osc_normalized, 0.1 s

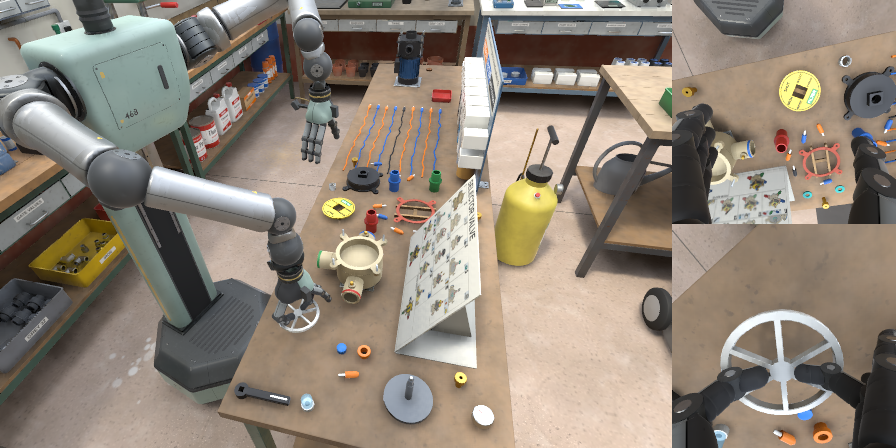R 618 -117 62, 1 0 -100, 25 97 1, 21, tips 0 -23 129, 23 90 139, 0 16 131, -23 83 142. L 454 304 286, 0 0 -100, 0 100 0, 126, tips 0 76 145, 23 -74 147, 0 -74 147, -23 -74 147. Base. Camera 1025 -551 857, -41 64 -65, 86 50 -5

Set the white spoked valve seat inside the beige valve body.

[0.002, -0.001, 0.005, -0.001, 0.000, 0.007, 0.90, 0.000, 0.000, 0.000, 0.000, 0.000, 0.000, 0.000, 0.000, 0.000, 0.000, 0.000, 0.000, 0.000, 0.000, 0.000, 0.000, 0.000, 0.000, -1.00, 0.000, 0.000, 0.000, 0.000, 0.000, 0.000, 0.000, 0.000, 0.000, 0.000, 0.000, 0.000, 0.000, 0.000, 0.000]
